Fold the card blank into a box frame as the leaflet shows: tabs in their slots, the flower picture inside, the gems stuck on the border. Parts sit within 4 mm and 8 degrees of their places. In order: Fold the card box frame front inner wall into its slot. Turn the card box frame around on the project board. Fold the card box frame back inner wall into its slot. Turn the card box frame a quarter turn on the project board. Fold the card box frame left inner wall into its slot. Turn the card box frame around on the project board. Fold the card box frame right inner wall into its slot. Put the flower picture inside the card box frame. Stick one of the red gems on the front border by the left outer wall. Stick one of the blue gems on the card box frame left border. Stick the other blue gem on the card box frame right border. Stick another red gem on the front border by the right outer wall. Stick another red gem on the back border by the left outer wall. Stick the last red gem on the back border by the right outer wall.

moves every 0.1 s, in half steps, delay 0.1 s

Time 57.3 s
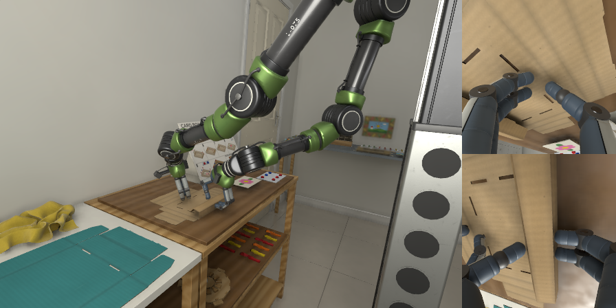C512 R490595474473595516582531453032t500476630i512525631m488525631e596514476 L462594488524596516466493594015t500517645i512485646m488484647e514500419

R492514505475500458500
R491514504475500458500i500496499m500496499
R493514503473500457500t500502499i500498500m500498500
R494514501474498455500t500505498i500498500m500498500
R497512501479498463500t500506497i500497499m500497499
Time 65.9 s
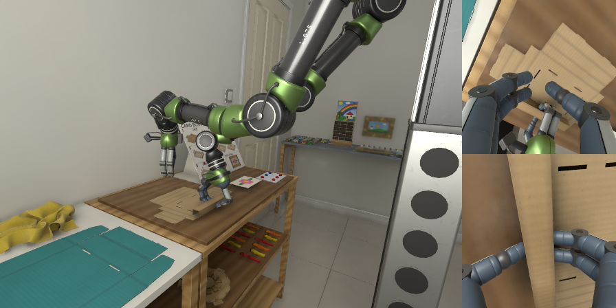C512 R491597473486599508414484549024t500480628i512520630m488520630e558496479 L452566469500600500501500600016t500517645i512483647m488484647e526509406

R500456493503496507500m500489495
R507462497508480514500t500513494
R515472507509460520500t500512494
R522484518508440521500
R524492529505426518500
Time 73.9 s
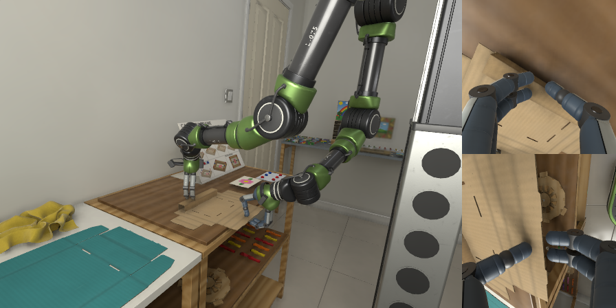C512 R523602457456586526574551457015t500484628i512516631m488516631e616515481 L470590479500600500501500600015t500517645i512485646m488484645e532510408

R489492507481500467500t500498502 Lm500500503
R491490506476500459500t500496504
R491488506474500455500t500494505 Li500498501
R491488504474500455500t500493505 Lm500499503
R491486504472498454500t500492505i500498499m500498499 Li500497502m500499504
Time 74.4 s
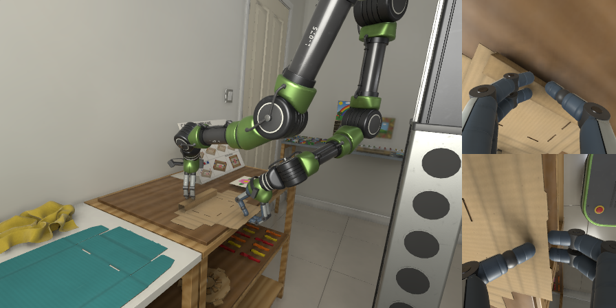C512 R522601458478597514583526451014t500487627i512518631m488518631e616516482 L469590479500600500501500600015t500517645i512485646m488485645e532510408

R491488504471498456500t500492505i500497499m500497499
R491490504473498457500t500494503m500496498
R492492502473500457500t500501499i500497498m500497498 Li500497501
R494494501473500457500t500504498i500496498m500496498 Lm500499503
R496498500472498454500t500505498
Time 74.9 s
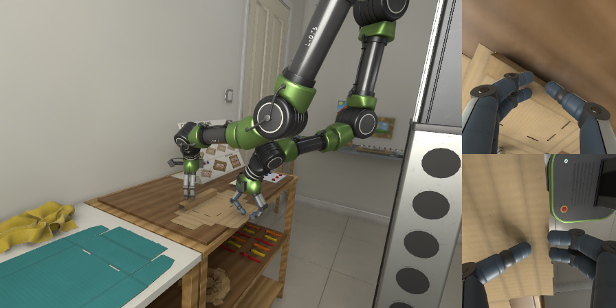C512 R522599458508600496586491449019t500483629i512518632m488518632e611515479 L469589479500600500501500600015t500517645i512485647m488484646e532510408

R498502499472498454500 Li500496500
R498500499477498462500 Lm500498503
R499498502484500476500t500502500i500497499m500497499
Rt500503499m500497499 Li500497501
Rt500503499i500497499m500497499
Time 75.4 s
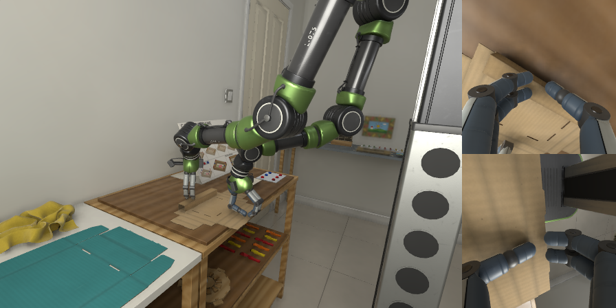C512 R522599457533592481580462453009t500488628i512514630m488514630e598514477 L469589479501600500501500600016t500517645i512484646m488484646e532510408

R500500500t500503499i500497499m500497499
Rt500497502i500500501m500500501
R500500500501500503500t500494503i500503502m500503502
R506498499508500514500
R512494496516500527500t500494501i500504501m500504501
R516496493523498535500t500495501 Lm500498504
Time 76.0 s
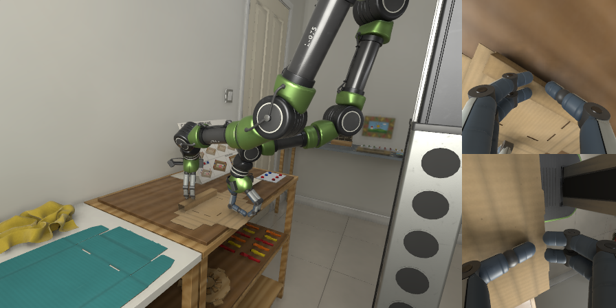C512 R523598457532593481580463453010t500487629i512514631m488514630e599514477 L469589479500600500501500600016t500517645i512484646m488484646e532510408

R516500493524498541500
R514504492524500544500t500499500
R511506493524500544500 Lm500497503
R508508495524500544500t500501500 Li500498501m500497503
R504510498524500544500
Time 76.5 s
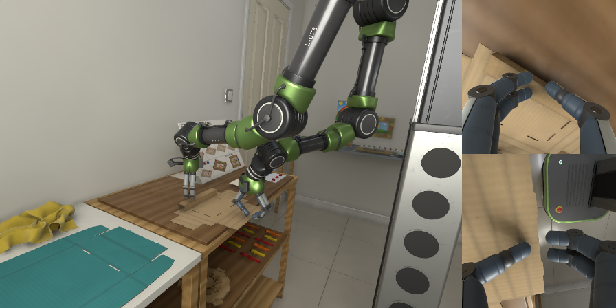C512 R525599456505600498586495450017t500482630i512516631m488516631e613516480 L469589479500600500501500600016t500517645i512483647m488485647e532510408

R501510498524500544500 Li500499501
R498510499526498545500
R497510501526498545500
R496510502524500544500 Lm500496503
R490510505523500543500
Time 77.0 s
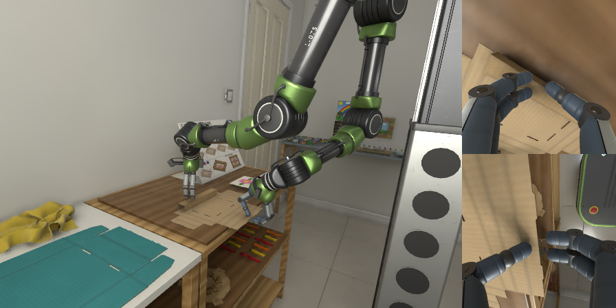C512 R525601456474595516582530452016t500483629i512516631m488516631e618516483 L469589479500600500501500600016t500517645i512483647m488485647e532510408

R486508508520500536500t500499500
R480506509513498525500
R478504512 Lm500496502
Li500500501
hold
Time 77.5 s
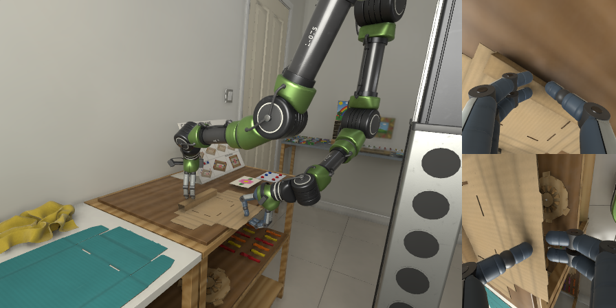C512 R522602458453584527573554458016t500484628i512516631m488516631e615516481 L469589479500600500501500600016t500517645i512483647m488485647e532510408

R495500504
Lm500496503
Rt500500501 Li500498500
hold
hold
Lm500495503
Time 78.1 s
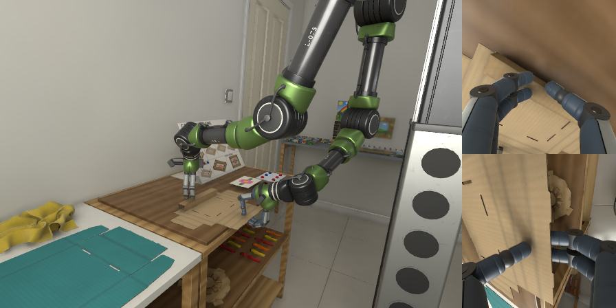C512 R521601459453584527573554458017t500483630i512516631m488516631e615516481 L469589479500600500501500600015t500517645i512485647m488484646e532510408

R497504501
Lm500495504
Li500498501
R497504501500500500500
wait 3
R499500502492500486500t500499501
R499496502483502470500 Li500497500
R499494502478500460500 Lm500495504
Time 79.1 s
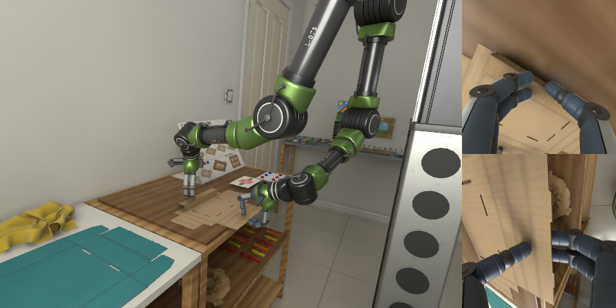C512 R521601459456586526574551457017t500483629i512516631m488516631e615516481 L469589479500600500501500600015t500517645i512484647m488484646e532510408

R499494502475500458500i500500499
R499498502475500458500m500499499 Li500498501
R499500502473500457500i500498499
R500504500474500455500t500502499i500496498m500497498
R501506498472498454500t500505498i500494497m500494497
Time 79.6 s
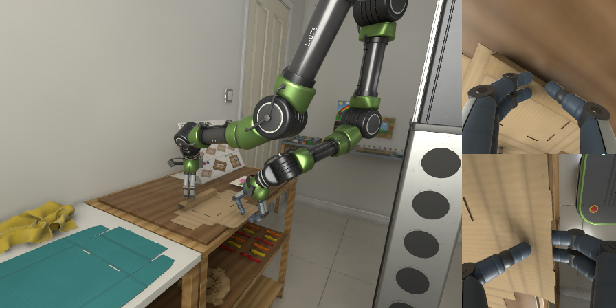C512 R521600459483598510584520450018t500482628i512518632m488518632e616516481 L469589479500600500501500600016t500517645i512484646m488484646e532510408

R503510499472498454500t500508497i500492496m500492496
R504510498473498452500t500510496i500490495m500490495
R506510499473500452500t500512495i500487493m500488493
R504504498474500455500t500508498m500489494 Lm500494504
R504502498481500467500t500505500i500492496m500492496
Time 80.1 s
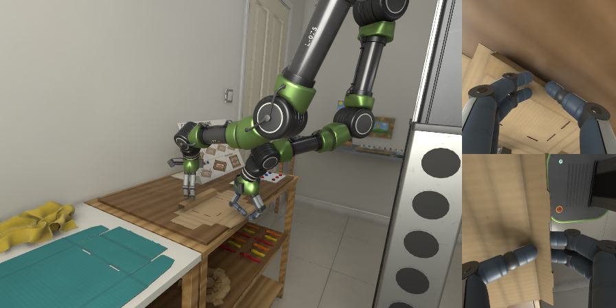C512 R522601458513599493585485450006t500490623i512512630m488513630e608515478 L469589480500600500501500600016t500517645i512484646m488484646e532510408

Rt500504500i500494497m500494497
Rt500503500i500496498m500496498
Rt500502501i500497499m500498499 Li500499501
Ri500498499
Rt500501501i500499499m500499499
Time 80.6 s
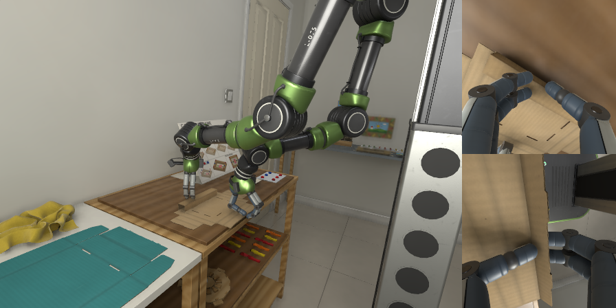C512 R522600458524596487583473452005t500489624i512511630m488512630e602515477 L469589480500600500501500600016t500517645i512484647m488484646e532510408

hold
Rm500499499
Rt500500502
hold
hold
R500504500491500485500
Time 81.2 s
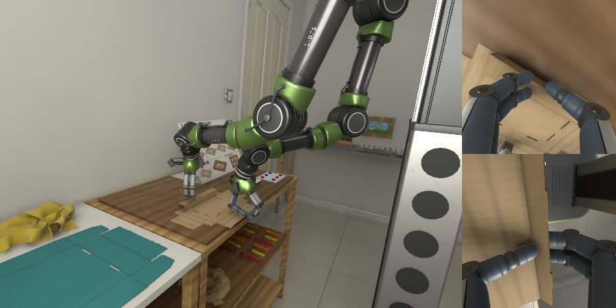C512 R522600458524596486583473452006t500489624i512512630m488513630e602515477 L469589480500600500501500600016t500517645i512484647m488484646e532510408

R495500504483500470500
R487494509481500467500
R481490512483500470500
R477488514 Li500499500
R473486516
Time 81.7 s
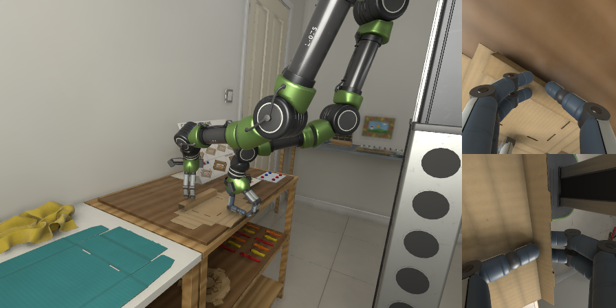C512 R521599458538590478578456455006t500492624i512514631m488515631e594513477 L469589479500600500501500600015t500517645i512484647m488485646e532510408

R473492516498500499500t500497503 Lm500493504
R474498515
R479510511500500500500t500499501 Lm500492504
R486518508499500497500 Li500498500
R491518506498500496500
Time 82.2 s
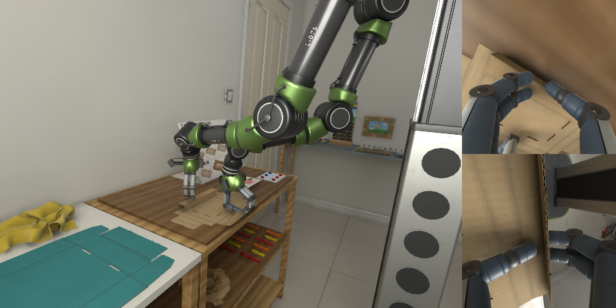C512 R518598460541588477576453456010t500489627i512516631m488516631e589512477 L469589479500600500501500600015t500517645i512484647m488485646e532510408

hold
Rt500497502 Li500498501
Ri500494497 Lm500492504
Li500499501
hold
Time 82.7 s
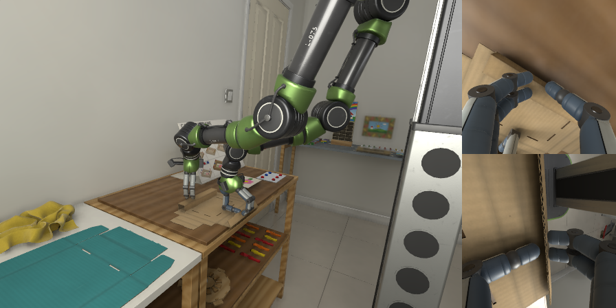C512 R517600461542588476576452456008t500492624i512517632m488517632e587511477 L469589479500600500501500600015t500517645i512484646m488484646e532510408

R491504506503500507500t500495503i500495497
R488500511512500519500t500494504i500496498m500496498
R484496514519500531500t500490505i500500499m500500499 Lm500491504
R481490514521500534500t500490505i500500499m500500499
R486482510519500533500t500486504i500501497m500501497
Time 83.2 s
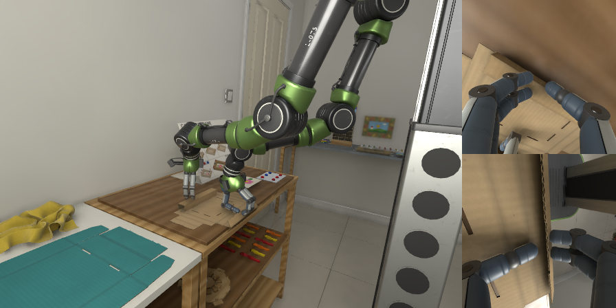C512 R516599462532593482580464453015t500488626i512521633m488521633e591512477 L469589479500600500501500600015t500517645i512484647m488485646e532510408

R495476504515500528500t500487504
R508474495514500523500t500492501i500498496m500498496
R519478488512500522500t500498500
R528488482514500523500t500502499
R531502481515500526500i500498499m500498499
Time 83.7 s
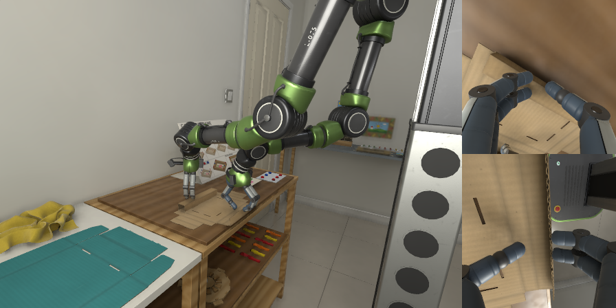C512 R517595462513599493585485450029t500476630i512522630m488522630e603515478 L469589480500600500501500600016t500517645i512484647m488484646e532510408

R527512484517500532500i500499500m500499500
R521520489521500537500i500500501m500500501
R510522495524500541500
R500522500522500540500
R492520502520500536500i500500501m500500501
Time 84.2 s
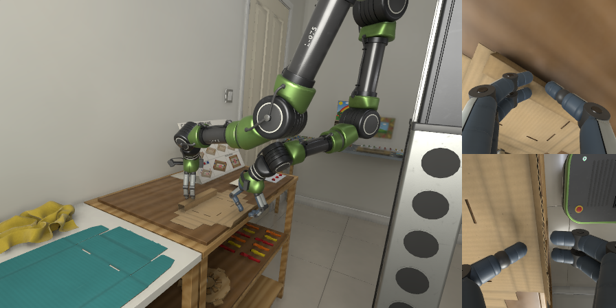C512 R520598460489599507586513450027t500477629i512521630m488521630e614516480 L469589480500600500501500600016t500517645i512484647m488484646e532510408

R490518505515500528500
R484516507511498521500
R482512510505498510500
R482510510499500497500
R485508509490500482500
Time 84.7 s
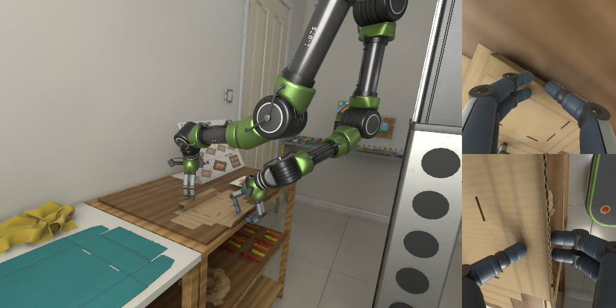C512 R518601461473595515582531452027t500478629i512521631m488521631e615516481 L469589480500600500501500600016t500517645i512484647m488484646e532510408

R489506507483500470500 Li500499500
R491504506477500462500t500498502 Li500499500
R495500504475500458500t500499502i500498499m500498499 Li500499500
R498496503474500455500t500502501i500494498m500494498 Li500499500
R499494502474500455500t500506498i500490495m500490495 Li500500501
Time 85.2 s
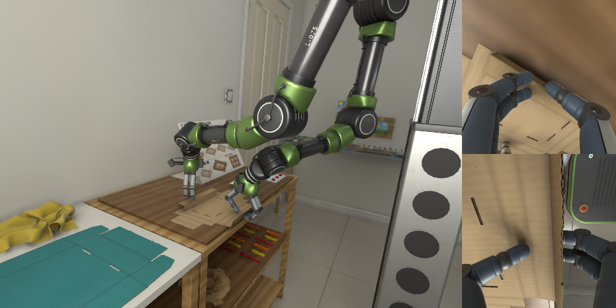C512 R516600462494600504586507450025t500481626i512523632m488523632e611515479 L469589480500600500501500600016t500517645i512484647m488484646e532510408

R502492501474500455500t500511494i500485493m500485493 Li500500501
R503492499477498462500t500511495 Li500500501
R500492500 Li500499500
Rt500504500i500490496m500490496
R496498502497500493500t500500503i500492497m500492497
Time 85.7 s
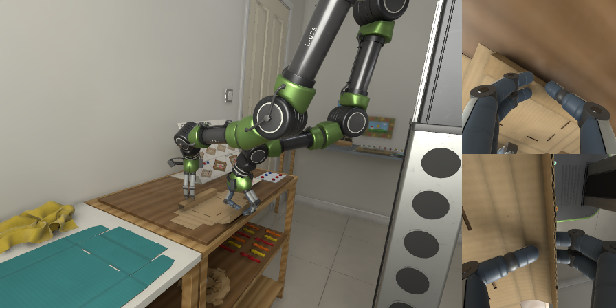C512 R518599461518598490585479451008t500491621i512517629m488517629e602515478 L469589480500600500501500600015t500517645i512485647m488484646e532510408

R496500502498500496500t500497505i500495499m500495499
Rt500495506i500496499m500496499 Li500499500m500491504
Rt500493506i500497499m500497499
Rt500492505i500498498m500498498
Rt500492505i500498498m500498498
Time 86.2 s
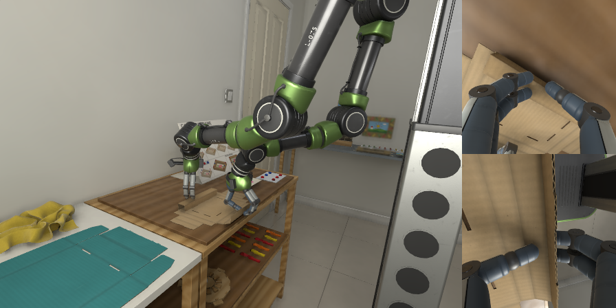C512 R518599461520597489584477451010t500490623i512518631m488518631e601515477 L469589480500600500501500600015t500517645i512484646m488484646e532510408

Rt500492505i500499499m500499499 Lm500490505
R496500502498500496500t500494504i500498498m500498498
R495496504492500486500t500497503i500496498m500496498
R492494505485500474500t500501501i500493497m500493497
R489492507481500469500t500503500i500492496m500492496
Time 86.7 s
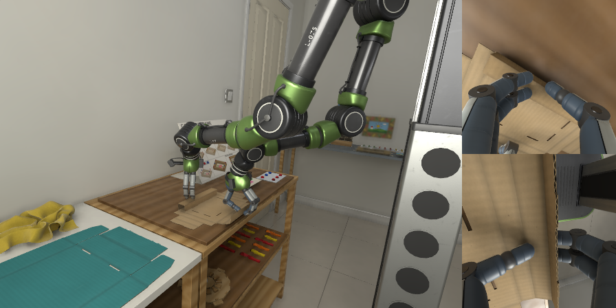C512 R518598461523596487583473451016t500486626i512519632m488519632e600514477 L469589480500600500501500600016t500517645i512484647m488484646e532510408

R486494508483500470500
R482494510487500480500t500502500
R480492513t500500501
R481494512t500499501i500493497m500493497
Rt500498501
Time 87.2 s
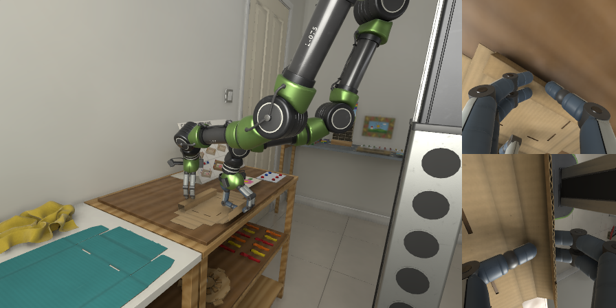C512 R517597462537590478578457454015t500488626i512520632m488520632e590512477 L469589480500600500501500600015t500517645i512484646m488485647e532510408

Ri500493497m500493497 Lm500489504
R490500505t500498500
Rt500499500
hold
Rt500501500i500493497m500493497 Li500501500
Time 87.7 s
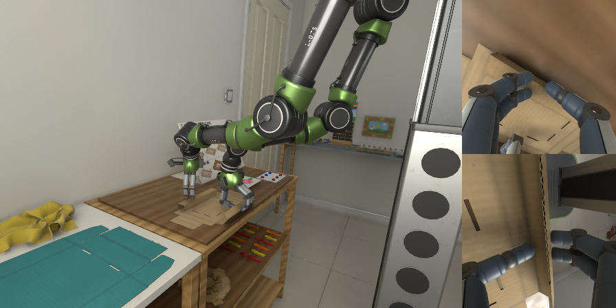C512 R515596462538590478578457454017t500486626i512520631m488520631e589512477 L469589480500600500501500600016t500517645i512484647m488484646e532510408

Rt500502499i500492497m500492497
hold
Li500499500m500489505
Ri500494497 Li500499500
Rt500499501i500495498m500495498
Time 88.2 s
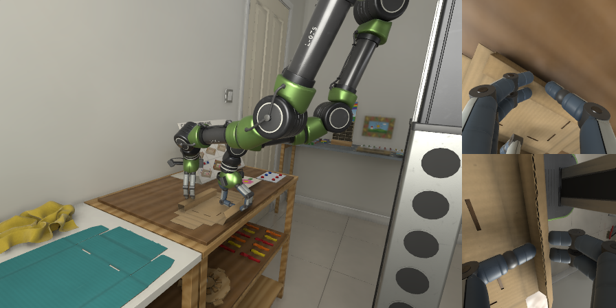C512 R515596462538590478578457454013t500488626i512518630m488518630e589512477 L469589480500600500501500600015t500517645i512484646m488484646e532510408

hold
Rt500498501i500496499
R493502503m500496499
R489502507t500498501i500497499m500497499
R481502512t500495502i500501500m500500499
R473504516502498504500t500493502i500502500m500501500
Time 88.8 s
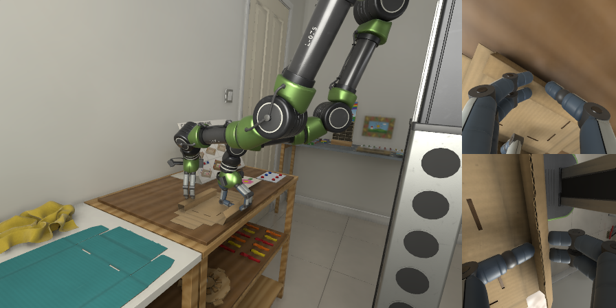C512 R515596463538590478578457454015t500486627i512518630m488518630e588512477 L469589480500600500501500600016t500517645i512484646m488484646e532510408

R468508517506498509500t500492502i500503500m500503500
R467512519508500514500i500502500m500502500
R469516519508500517500t500494501i500503500m500503500
R470518517510500518500 Lm500488505
R474518515510500518500
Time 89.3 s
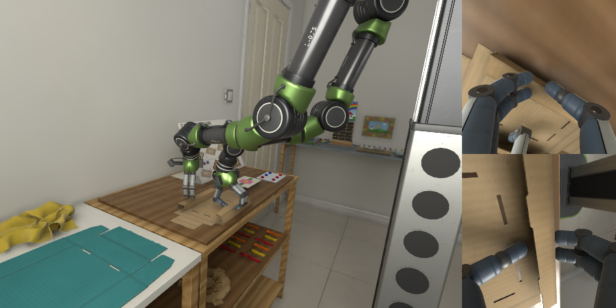C512 R509597466532593482580463453030t500478629i512525631m488525631e586511477 L469589480500600500501500600016t500517645i512484646m488484646e532510408

R484516511509500513500t500495501
Ri500497499m500497499
Rt500492504i500496499m500495499
R496508502t500490505i500495499
Rt500489506i500494499m500494499
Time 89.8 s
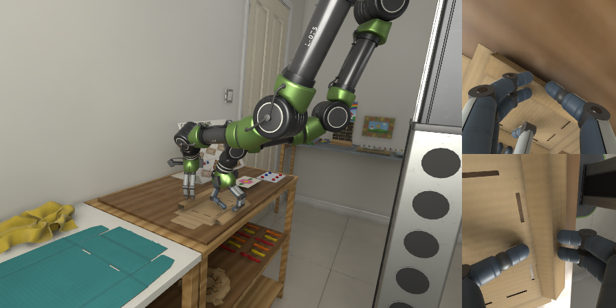C512 R506599468524596486583472451031t500480626i512528631m488529631e587511477 L469589480500600500501500600016t500517645i512484646m488484646e532510408

Rt500488506i500494499m500493499
Rt500487506i500494498m500493498
Rt500486506i500494498m500493498
Rt500485506
Rt500485506i500495499
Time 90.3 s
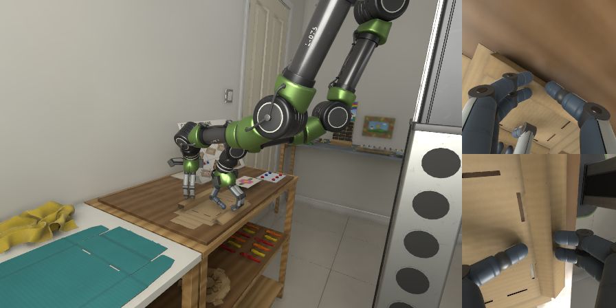C512 R506599468524596487583473451029t500479627i512525630m488525631e587511477 L469589480500600500501500600016t500517645i512484646m488484646e532510408

Rt500484507m500495499
Rt500484506i500497500
Rt500484506i500498500
Rt500483506m500497499
Ri500499500
Rm500498500
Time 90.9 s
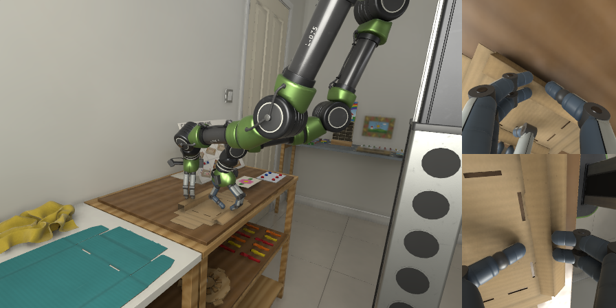C512 R505598468523596487583474451030t500476628i512522630m488522630e587511477 L469589480500600500501500600016t500517645i512484646m488484647e532510408

Rt500484506i500500501m500499500
Rt500484507
Ri500501501m500500501
hold
Rm500501501
Rt500485506i500501500
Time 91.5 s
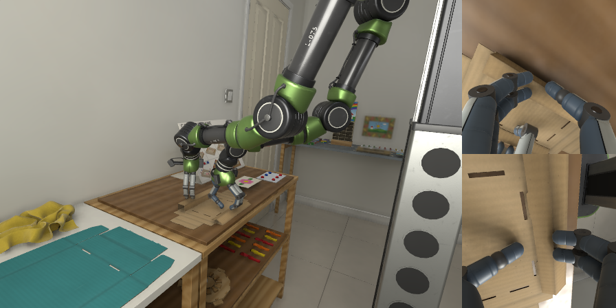C512 R505598468522597487583474451033t500473630i512523631m488523631e588511477 L469589480500600500501500600016t500517645i512484646m488484647e532510408

hold
hold
Rt500487505
hold
Rt500487505i500501500m500501500
R508512498502498504500t500485504i500503499m500503499
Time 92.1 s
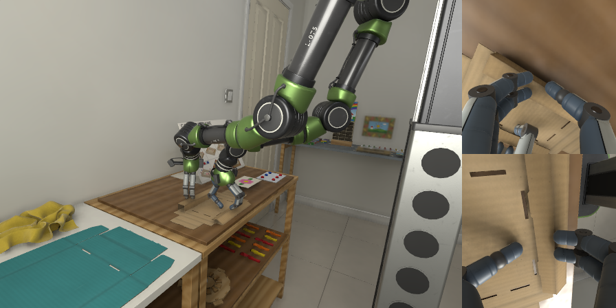C512 R505597468522597487583475451035t500472630i512524631m488524631e587511477 L469589480500600500501500600016t500517645i512484646m488484647e532510408

R508498498511498516500t500487505m500502500 Lm500487504
R513484494517498530500t500482504i500506500m500506500
R518470490520500536500t500485502i500506500m500506500
R530470483520500536500t500495501i500500501m500501500
R537476479519500533500t500509498i500495499m500495499 Lm500488505
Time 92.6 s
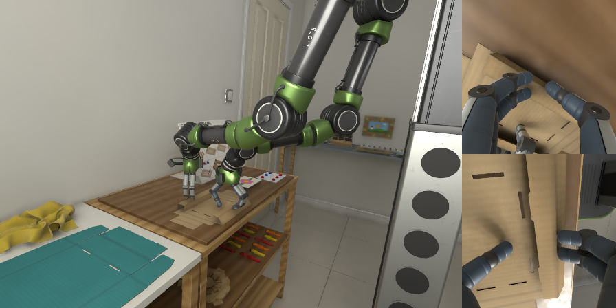C512 R506596468509600495586490450056t500457634i512530630m488530630e597514477 L469590480500600500501500600016t500517645i512484646m488484646e532510408

R538496477513500525500t500514498i500496499m500496499
R532518480508500514500t500512497i500497498m500497499
R519530488t500505497i500503501m500503501
R505536496t500501500i500501501m500501501
R492532505t500500498i500503501m500503501
